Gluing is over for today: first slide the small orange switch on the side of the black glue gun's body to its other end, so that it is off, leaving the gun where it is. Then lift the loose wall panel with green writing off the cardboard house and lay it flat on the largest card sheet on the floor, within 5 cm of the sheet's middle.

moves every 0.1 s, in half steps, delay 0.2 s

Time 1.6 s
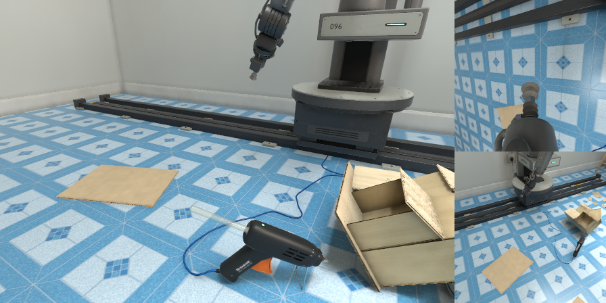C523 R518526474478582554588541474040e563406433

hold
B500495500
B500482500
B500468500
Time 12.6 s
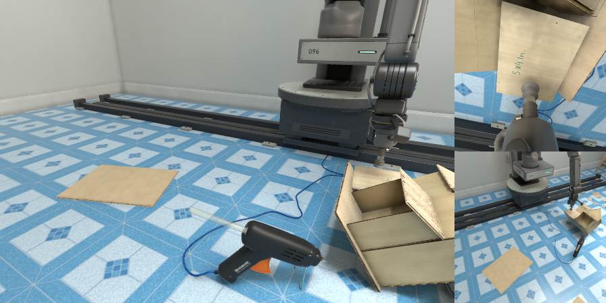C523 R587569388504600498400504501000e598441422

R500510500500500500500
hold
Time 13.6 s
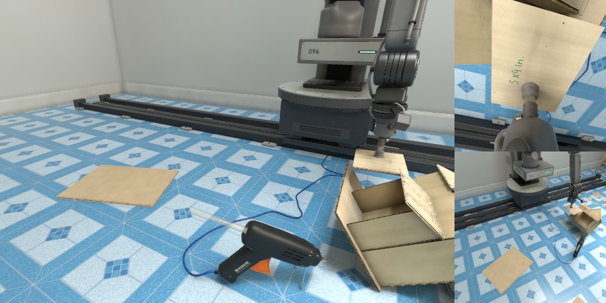C523 R584557389501600493400501503000e595426425

R421492507472512510500
R421496507471512512500e379500530
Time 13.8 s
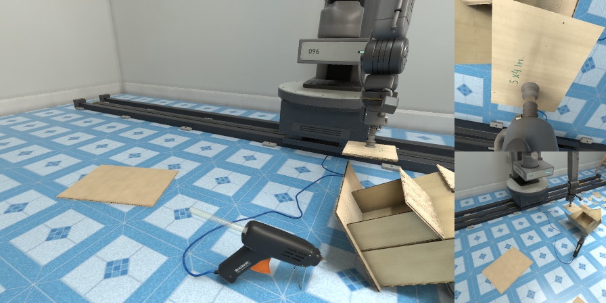C523 R576554390496599483400497507000e584423428

R421498507471512512500
R421500507471512512500
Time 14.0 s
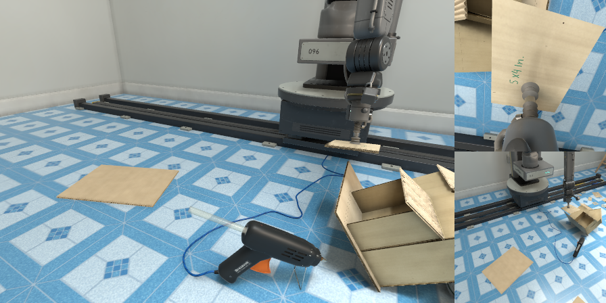C523 R567553391491596473401494512000e571422431

R421500507471512512500
R423500507471512512500
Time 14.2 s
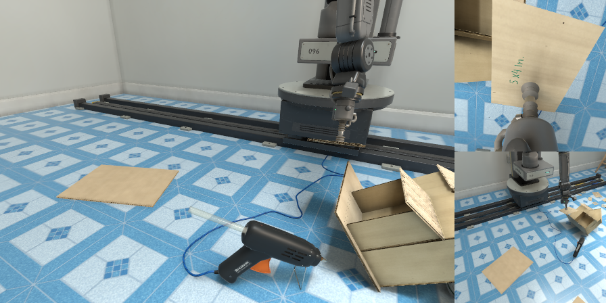C523 R558553392485592464402491518000e559424435

R428500507473510511500
R455500503484506506500
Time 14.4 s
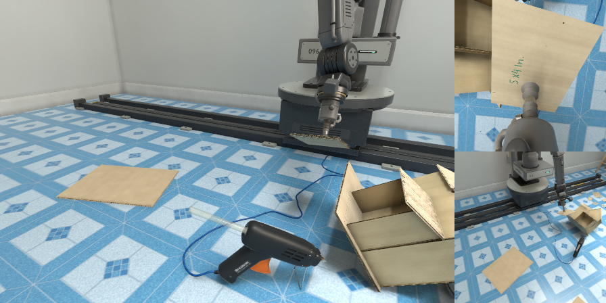C523 R550553393479587455403489523000e549427440

R484500502
hold
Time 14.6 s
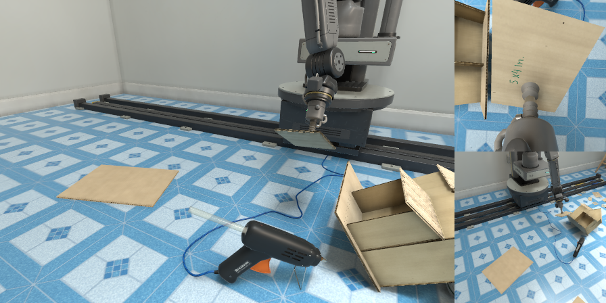C523 R542553394474581448405488528000e544429444

hold
hold
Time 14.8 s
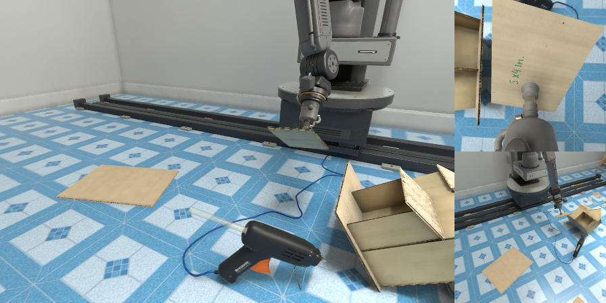C523 R542553394474581447405488528000e544430444

B500496500
B500488500
B500479500
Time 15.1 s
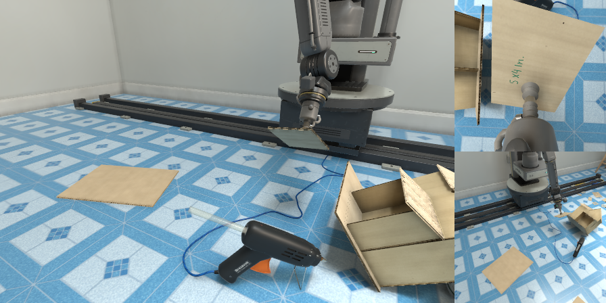C523 R542553394474581447405488528000e544430444

B500471500
B500463500
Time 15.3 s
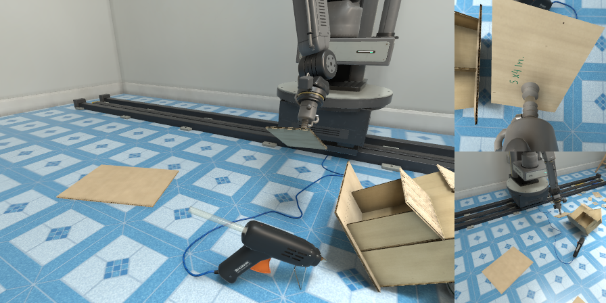C523 R539553395474581447405488528000e540430446

B500456500
B500450499
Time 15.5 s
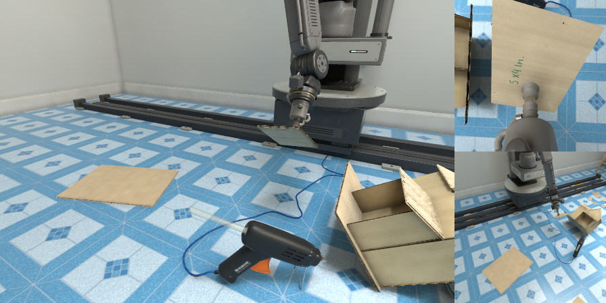C523 R533553399474581447405488528000e533430450

B500444499
B500439500
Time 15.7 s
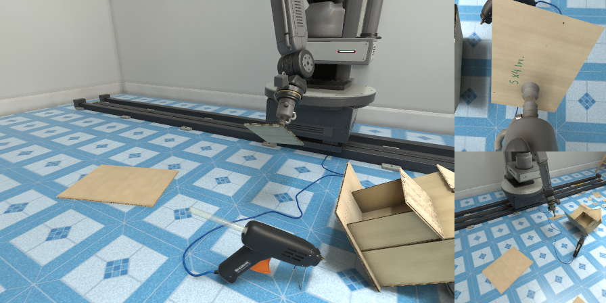C523 R524553404474581447405488528000e524430455

B500436500
B500433500
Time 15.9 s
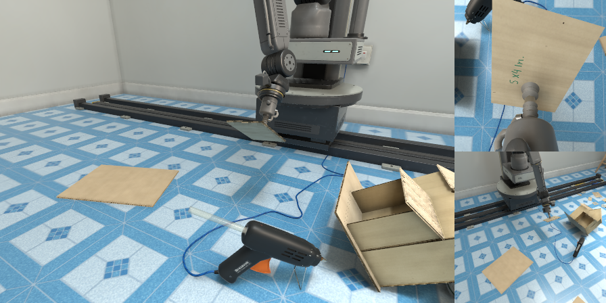C523 R513553410474581447405488528000e512430462

B500431499
B500431499
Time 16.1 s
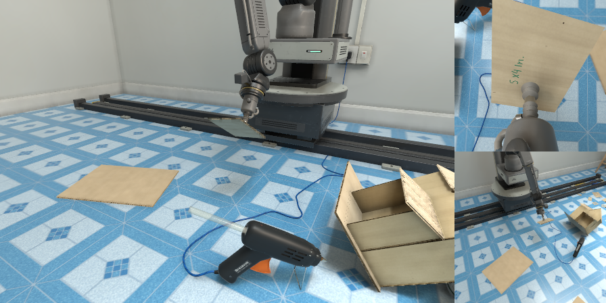C523 R500553417474581447405488528000e499430469

B500432500
B500433500
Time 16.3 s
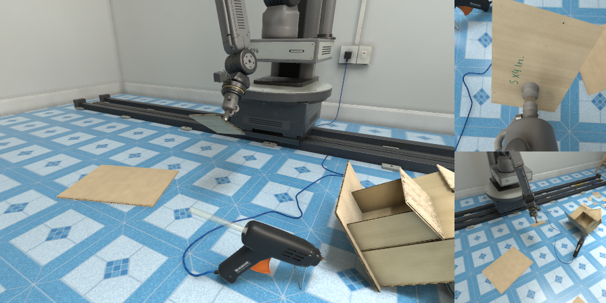C523 R487553425474581447405488528000e486430477

B501435500
B501438500
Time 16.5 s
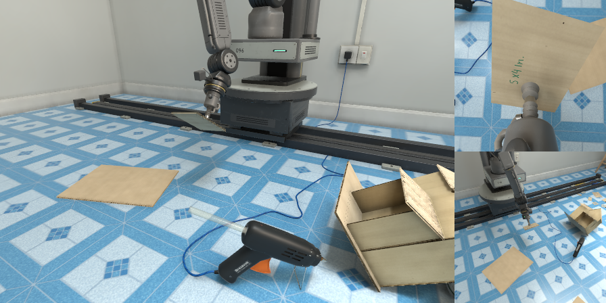C523 R474553433474581447405488528000e473430484

B500443499
B500449499
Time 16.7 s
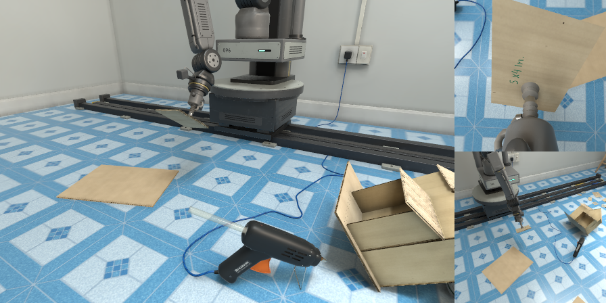C523 R461553439474581447405488528000e460430491

B500455500
B500462500
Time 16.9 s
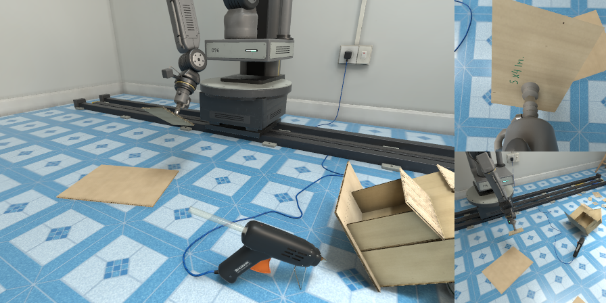C523 R450553446474581447405488528000e450430497

B500470500
B500478500
